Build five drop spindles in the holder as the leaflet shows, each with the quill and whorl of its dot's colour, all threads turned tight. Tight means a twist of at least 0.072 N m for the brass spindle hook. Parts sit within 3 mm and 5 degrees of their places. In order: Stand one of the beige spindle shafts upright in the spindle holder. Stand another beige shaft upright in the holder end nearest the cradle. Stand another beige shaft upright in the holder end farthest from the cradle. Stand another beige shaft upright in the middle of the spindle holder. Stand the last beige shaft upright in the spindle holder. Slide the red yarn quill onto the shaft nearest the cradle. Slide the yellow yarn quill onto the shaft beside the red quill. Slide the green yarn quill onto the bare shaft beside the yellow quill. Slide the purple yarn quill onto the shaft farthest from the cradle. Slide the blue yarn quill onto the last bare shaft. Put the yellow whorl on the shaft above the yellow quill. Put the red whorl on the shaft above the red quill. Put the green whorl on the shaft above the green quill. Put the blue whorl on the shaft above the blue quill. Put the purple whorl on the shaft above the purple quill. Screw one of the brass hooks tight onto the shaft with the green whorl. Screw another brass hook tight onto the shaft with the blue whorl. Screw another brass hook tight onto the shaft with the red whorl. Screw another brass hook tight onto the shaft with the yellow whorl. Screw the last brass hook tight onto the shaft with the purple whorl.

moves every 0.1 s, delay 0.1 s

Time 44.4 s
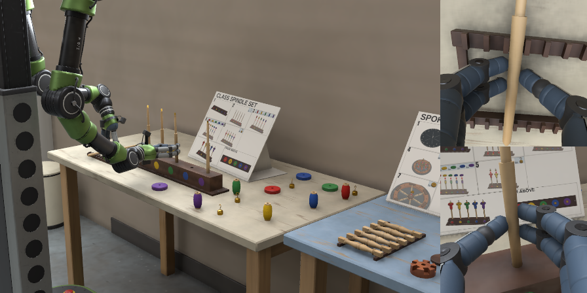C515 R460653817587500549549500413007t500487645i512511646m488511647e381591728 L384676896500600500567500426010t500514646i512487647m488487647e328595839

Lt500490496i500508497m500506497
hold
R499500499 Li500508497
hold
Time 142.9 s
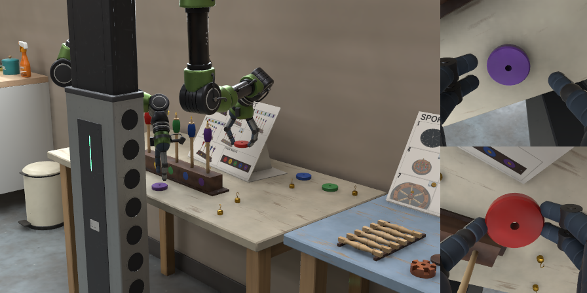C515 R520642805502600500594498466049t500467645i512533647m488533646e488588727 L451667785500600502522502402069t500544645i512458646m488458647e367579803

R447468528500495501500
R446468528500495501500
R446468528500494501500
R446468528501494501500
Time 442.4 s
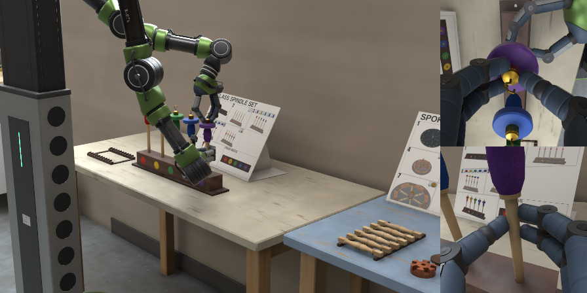C515 R491646783539500592592500461007t500488645i512512646m488512646e444571735 L491617784502600502418503442009t500514644i512488646m488487646e421537804

R497499501500513500500 L499499500500444500500
R496499501500516500500 L499499500500433500500t500501500
R496499501500517500500 L499499499500428499500
R497499501500517500500 L500499499499427499500i500500499
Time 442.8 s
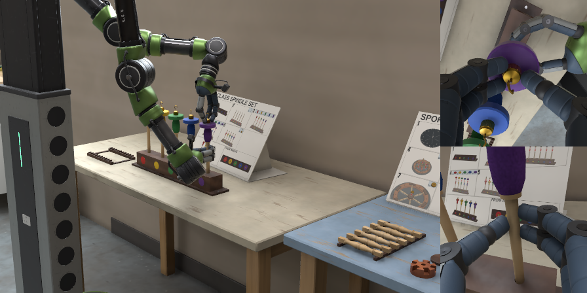C515 R491646784550500587587500450006t500488645i512512646m488512646e435572737 L491617785501600504459504409013t500516644i512486646m488486646e413546807

R497499501500517499500 L501499499499427499500
R497500501500517499500 L501499499499427499500
R496500501500516500500 L501499499500430499500
R497499501500515500500 L501498500500437498500t500503501i500502501m500502500
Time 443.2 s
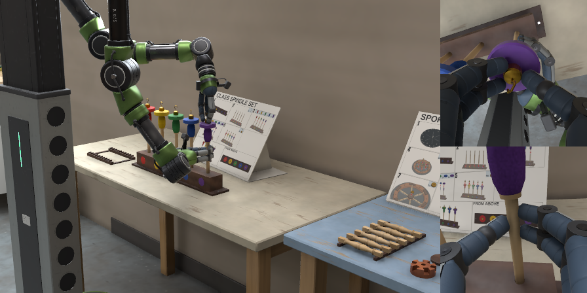C515 R491646784566500575575500434006t500488645i512512646m488512646e424572740 L492617785497600503544504410013t500516644i512486645m488485646e399556808

R497499501500511500500 L501498500500455498500t500498500i500501500m500503499
L500499499500476498500t500493498i500505499m500506498
R499499500500499500500 L499500499500503499500t500487495i500508497m500510497
R500500499500494500500 L498500499500526500500t500491497i500506498m500507498
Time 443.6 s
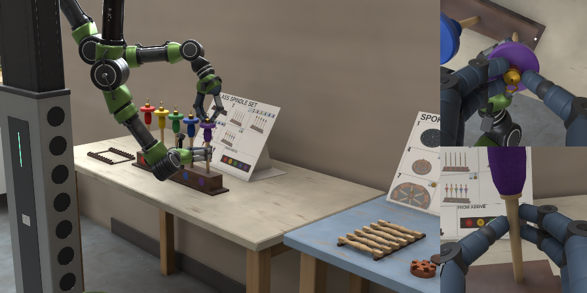C515 R490646784576500565565500424006t500488645i512512646m488512646e417571740 L492617785497600501587503450011t500515644i512487646m488487646e393560806

R500500498500490500500 L498499499500543500500i500507497m500508497
R500499498500488500500 L497499499500552500500
R500499499500487500500 L497499499499555500500t500492497m500508497
R500499499500487500500 L497499499499556500500t500491496
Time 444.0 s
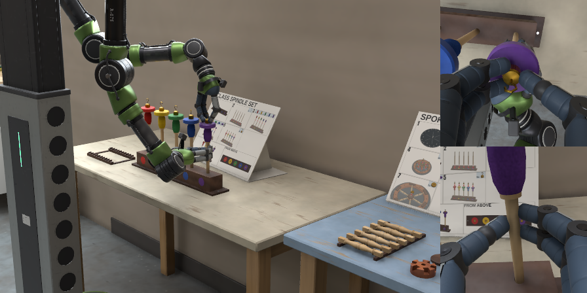C515 R490646784570500571571500430006t500488645i512512646m488512646e421571740 L492617784498600503560504420008t500514644i512489645m488489646e397558807

R501499499500486500500 L497499499499556500500t500490496i500508498m500509497
R501499498500487500500 L497499499500556500500
R501499499500487500500 L497499500500554500500
R500499499500488500500 L497499500500549500500t500493498i500506498m500506498
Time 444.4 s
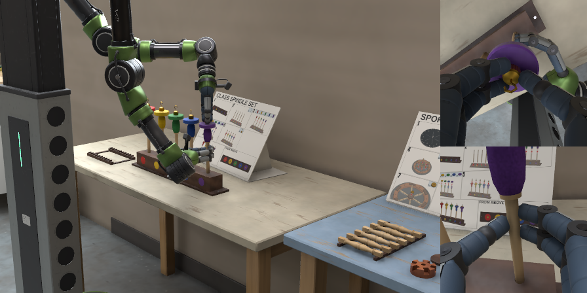C515 R491646784558500582582500442006t500488645i512512646m488512646e429572738 L491617784500600504497504400007t500513644i512489645m488489646e406552808

R500499499500491500500 L497499500499535501500t500498499i500502499m500502499
L498499500499521501500t500501500i500499500m500499500
L498499501500509500500t500502500i500498500m500498500
L498499501
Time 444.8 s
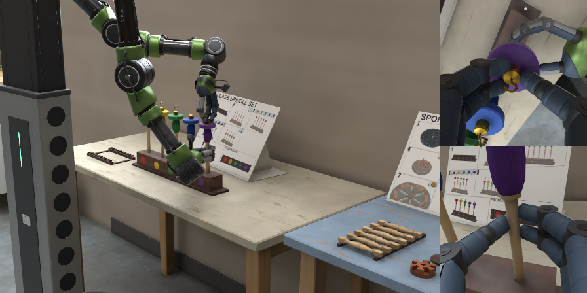C515 R491646783548500588588500452006t500488645i512512646m488512646e436571737 L491617784501600502452503412009t500515644i512488646m488488646e414545806

hold
L498499500500500500500m500499500
hold
Rt500516493i500489496m500488496 L499499499500498500500t500502500i500498500m500498500
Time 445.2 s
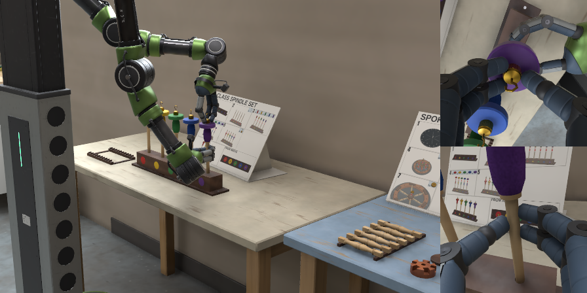C515 R491646783548500588588500452006t500488645i512512646m488512646e436571737 L491617784501600503450503414012t500516644i512486646m488487646e414544806

Rt500522489i500484493m500483493 L499499499500485500500i500497500m500498500
Rt500522488i500483492m500482492 L500499499500470500500t500501500i500497499
L500499500500456500500t500499500
Rt500521489 L499499500500449500500t500500501i500498500m500497500
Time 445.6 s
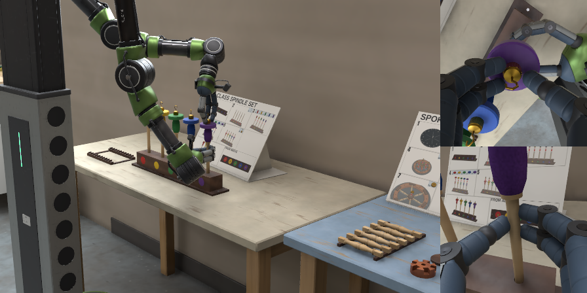C515 R491646783548500588588500452006t500489644i512512646m488512647e436571737 L491617784500600503469503405016t500518644i512484645m488485646e412547807

L499499500500445499500t500502501i500498501m500496500
L499499500499444499500
L500499499499444499500
L500499499500444499500t500501500i500499500
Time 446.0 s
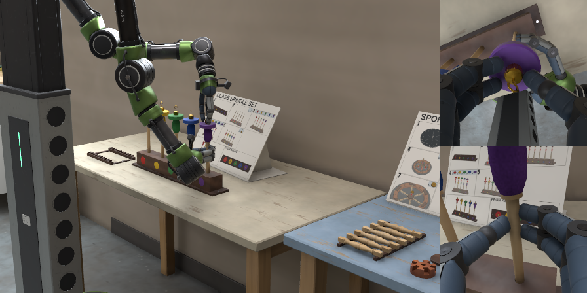C515 R491646783548500588588500452006t500489644i512512646m488512647e437571737 L492617784498600503533503406020t500519645i512482646m488481646e402555808

L500499499500446499500t500501500
L500499500500451499500
L499499500500465499500i500499501m500500501
L499499500500479500500
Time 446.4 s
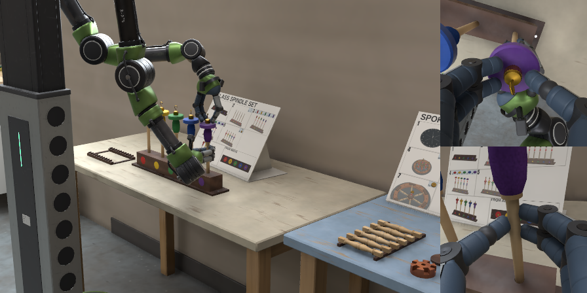C515 R491646783548500588588500452006t500489644i512512646m488512647e437571737 L492617784497600502582503443021t500520645i512481646m488481646e394560806

L498499500500491500500t500501500
hold
hold
hold
L499500499t500497501i500505500m500505500
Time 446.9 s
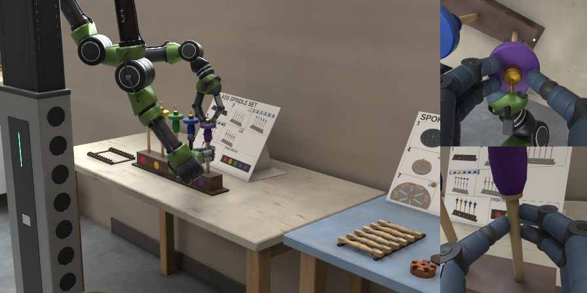C515 R491646783548500588588500452006t500489644i512512646m488512647e437571737 L492617784497600501589503454023t500521645i512480647m488481647e392560806

L500500498t500496501i500506500m500506500
L500500498500504500500t500496500i500506499
L500499499500510500500t500494500i500506500m500506500
L499499500500521500500t500494500i500505500
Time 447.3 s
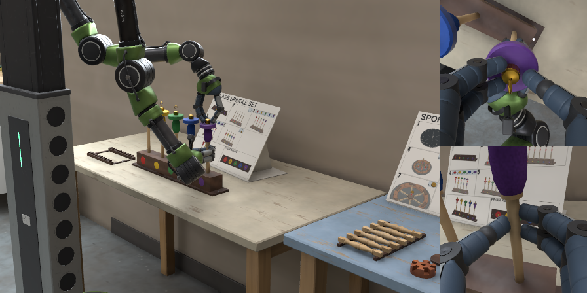C515 R491646783548500588588500452006t500489644i512512646m488512647e437571737 L492617784497600501588503452014t500517646i512485647m488486647e393560805

L498499500500531500500t500497500i500501500m500501500
L498500499500540499500t500495498i500504498m500505498
L497500499500546500500t500491495i500508496m500509496
L498499499499549500500t500490494i500510495m500510495
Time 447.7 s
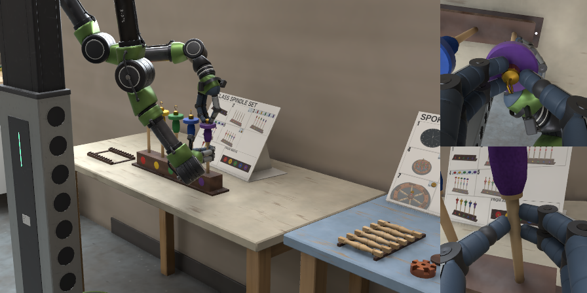C515 R491646783548500588588500452006t500489644i512512646m488512647e437571737 L492617784498600503564503423008t500513646i512487647m488488647e395559807

L498499500499550500500t500491496
L498498500499550500500t500493497i500508497m500506498
L497498499500550500500m500505498
L497498500500550500500t500492497
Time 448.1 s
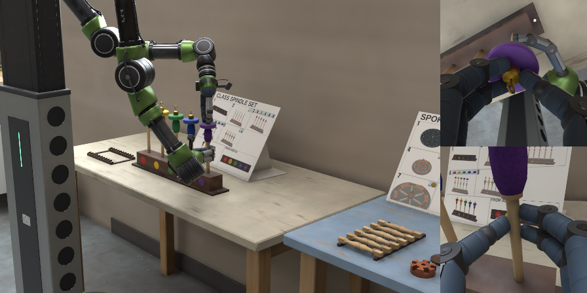C515 R491646783548500588588500452006t500489644i512512646m488512647e437571737 L492617784500600503509503400007t500513644i512488646m488490646e403554808

L497498500499549500500
L498498500499543500500
L498498500499535500500i500510496m500504499
L498498500500522500500t500491496i500512495m500503499
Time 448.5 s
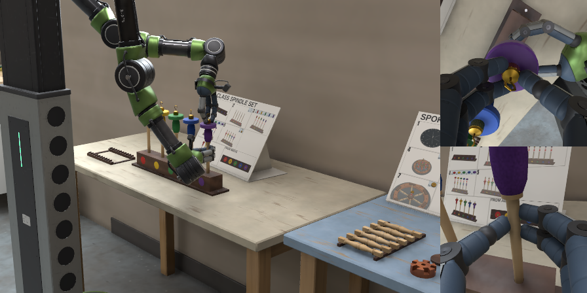C515 R491646783548500588588500452006t500489644i512512646m488512647e436571737 L491617784501600502455503411006t500513644i512486647m488493645e413546807

Lt500489495i500514494m500503499
Lt500488495i500515494
Lt500490496m500502499
Rt500520490m500481491 Lt500489495m500503498
Lt500491497i500512496m500502499
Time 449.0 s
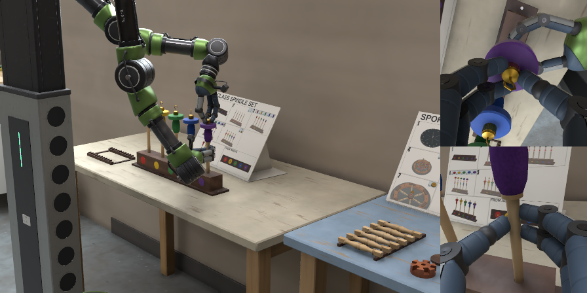C515 R491646783548500588588500452006t500489644i512512646m488512646e436571737 L491617784501600502443503418005t500512644i512486647m488493645e416543806

Lt500497499i500504499m500501500
Lt500501500i500499500m500499500
Lt500502500i500498500m500498500
Lt500503500i500497500m500496500
Lt500503500
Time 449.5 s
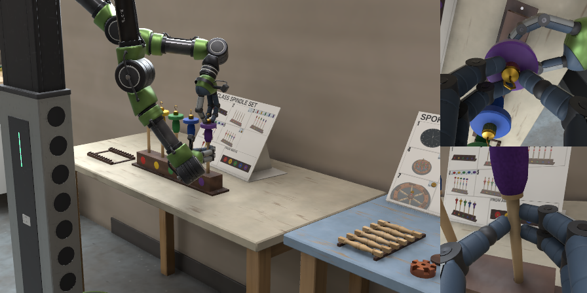C515 R491646783548500588588500452006t500489644i512512646m488512646e436571737 L491617784501600502443503418009t500514644i512483647m488492645e416543806

Lt500502500m500497500
Lt500500499m500498500
Rt500521489i500481491m500480491 L499499499500497500500t500499500
Rt500522488i500480490m500479490 L500499499500480500500
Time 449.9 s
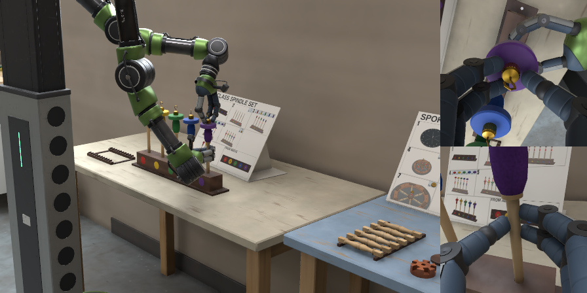C515 R491646783548500588588500452006t500489644i512512646m488512646e437571737 L491617784501600502443503418013t500516644i512482647m488488645e416542806

Rt500523488 L501499498501461500500t500499501i500506499m500501501
L501499498500452500500t500498501i500507499m500498501
L501498498500456499500t500497501
Lt500496501i500504500
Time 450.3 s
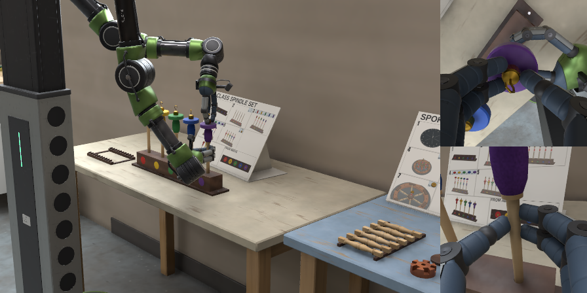C515 R491646783548500588588500452005t500489644i512512646m488512646e436571737 L492617783500600503482503402011t500515645i512487647m488486647e411548807

L499499499500495499500t500492497i500506498m500509497
L499499500500519500500t500486492i500511495m500517494
L498500500500536500500i500511495m500517493
L498499500500544500500t500485493i500512495m500519493
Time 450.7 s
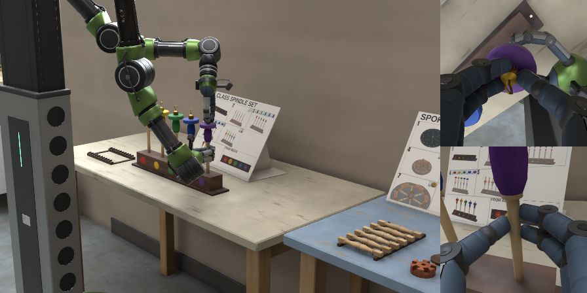C515 R491646783548500588588500452005t500489644i512512646m488512646e437571737 L492617783500600504485504401006t500511644i512490646m488486647e408550807

L497499500499542500500t500488495i500508497m500515495
L497498500499529500500t500496499i500502500m500505499
L497499500500515500500t500501500i500498500m500499500
L497499500t500502500i500497500m500497500
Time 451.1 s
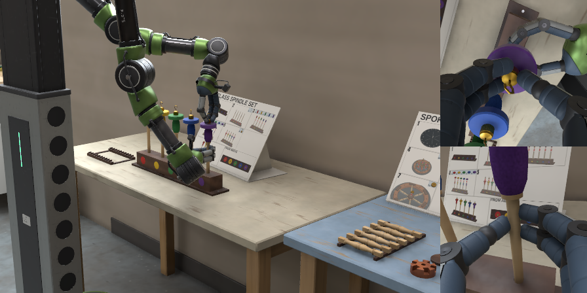C515 R491646783548500588588500452005t500489644i512512645m488512646e436571737 L492617783502600502445503417006t500512644i512491646m488486647e416542806

Lt500503500i500496500m500496500
Lt500503500i500496500m500497499
hold
hold
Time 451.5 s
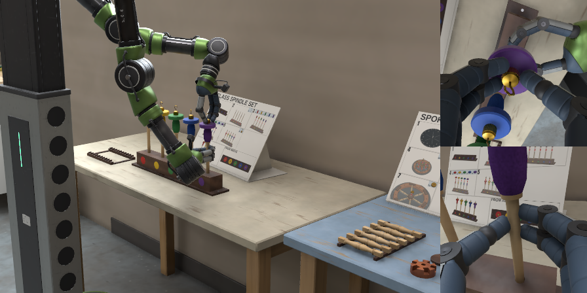C515 R491646783548500588588500452005t500489644i512512645m488512646e436571737 L492617783502600503443503418014t500515644i512487646m488482647e417542805

Lt500501500i500497500
L498499501t500502501i500497501m500501500
Rt500517491i500485493m500483492 Lt500502501i500497501
Rt500506498i500495498m500494498 L497499502t500502501
Rt500499500i500501500m500501500 Lt500498500i500502500m500504500
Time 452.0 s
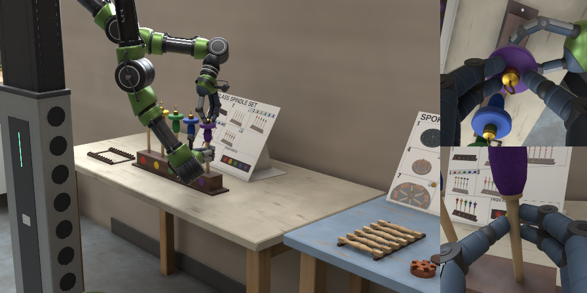C515 R491646783548500588588500452006t500489644i512512645m488512646e436571737 L492617783502600503443503418018t500518645i512483646m488482646e417542805

Rt500498500i500502500m500502500 L497499501t500497499m500502499
Rt500497500i500503500m500503500 L497499501t500488495i500509497m500508497
Rt500496500i500504500m500504500 Lt500497499i500502499m500502499
Rt500491500i500508500m500509500 L498499501t500492497i500506498m500507498
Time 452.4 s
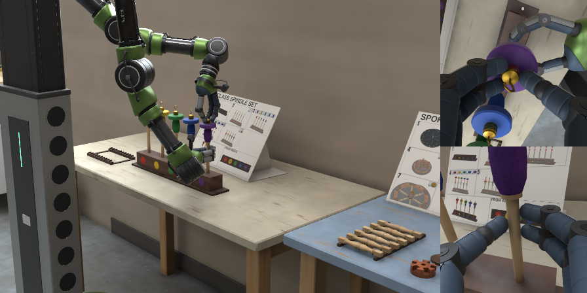C515 R491646783548500588588500452012t500486645i512515646m488514647e436571737 L491617784502600503443503418009t500513643i512487645m488486645e416542806

Ri500506501m500507500 Lt500488495i500510496m500511496
hold
L498499500m500510497
Rt500499501i500501500 Lt500491496i500508497m500509497
Lt500492497i500507498
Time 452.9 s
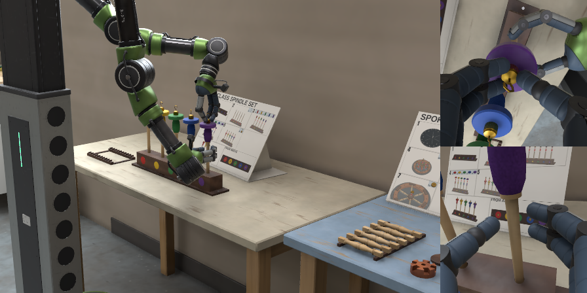C515 R491646783548500588588500452027t500477645i512521647m488522647e436571737 L491617784502600503443503418006t500511643i512488645m488487645e416543806

Lt500493497i500506498m500508497
Lt500494498i500505498
Lt500495499i500505499m500507498
Li500504499m500506498
R498499499 L497500501t500495498
R494499492 Lt500496499i500502499m500504499
R490499485 Lt500498499i500501499m500503499
R488499482 Lt500499500i500501500m500501500
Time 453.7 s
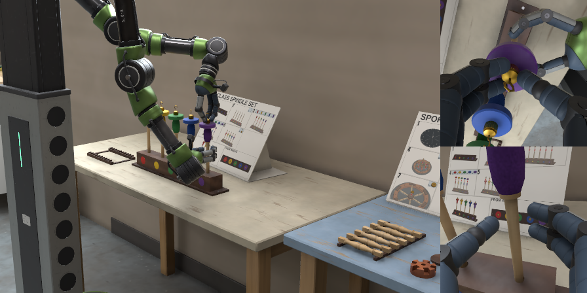C515 R490646783548500588588500452028t500477646i512522646m488522647e436571737 L491617784502600503443503418007t500512644i512488646m488487646e415543806

R490499484 Lt500501500i500499500m500499500
R493499491 Lt500502500i500498500m500498500
L498499500t500503500i500497500m500497500
Lt500504500i500496500m500496500
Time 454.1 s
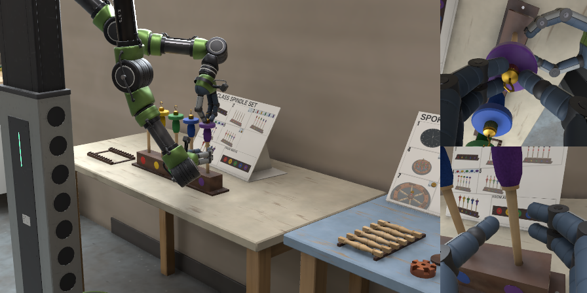C515 R487646777548500588588500452028t500477646i512522646m488522647e435572736 L491617784502600503443503418010t500514644i512487646m488485646e415543806

L498495500t500504500i500496500m500496500
L498485500t500504500
L498474500t500503501i500497501
L499471500t500503501m500499500
